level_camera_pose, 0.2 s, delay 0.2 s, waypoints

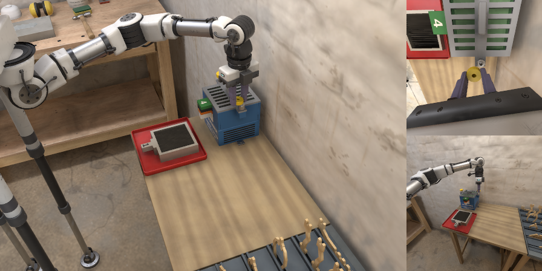R 69 668 942, -1 100 0, 85 1 53, 29. Base. Camera 865, -4 65 76, 100 6 0
R517667485499600500585501553029 B500500500

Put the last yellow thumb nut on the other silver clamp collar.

R520668490500600500575500566020
